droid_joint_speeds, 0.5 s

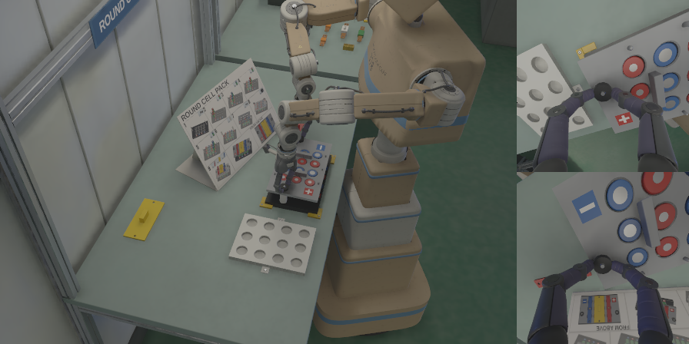R joints 88 3 -110 100 -71 -6 145, 314 -84 94, 0 0 -100, 76 65 0, 23, tips 0 -21 145, 0 19 146. L joints 99 5 -131 84 -50 12 -143, 413 145 94, 0 0 -100, -69 -72 0, 22, tips 0 20 145, 0 -19 146. Torso joints 597. Base. Camera 685 1331 1369, -11 -70 -71, -99 15 0

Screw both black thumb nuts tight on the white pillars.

[-0.04, 0.01, 0.06, -0.01, -0.06, -0.04, 0.43, 0.93, 0.000, 0.000, 0.000, 0.000, 0.000, 0.000, 0.04, -0.03, -0.08, 0.02, 0.09, 0.04, -0.39, 0.94, 0.000, 0.000, 0.000, 0.000, 0.000, 0.000, -0.001, 0.000, 0.000, 0.000]
